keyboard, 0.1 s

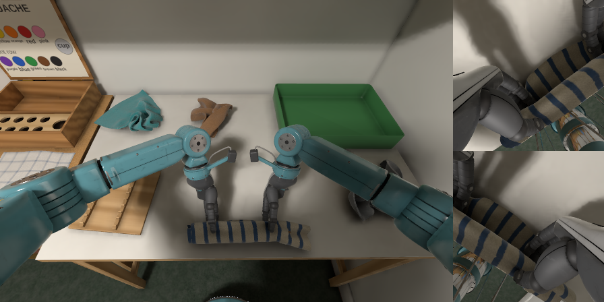R 108 543 191, -15 35 -93, 0 94 35, 20, tips 15 31 124, 21 65 125, 4 66 125. L -33 543 189, 16 35 -92, 0 -94 -35, 16, tips 16 -32 124, 21 -63 125, 5 -63 125. Base. Head 0 52. Camera 596, 0 78 62, 100 0 0

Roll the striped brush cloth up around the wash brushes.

R> k1 x15 L> k1 x15
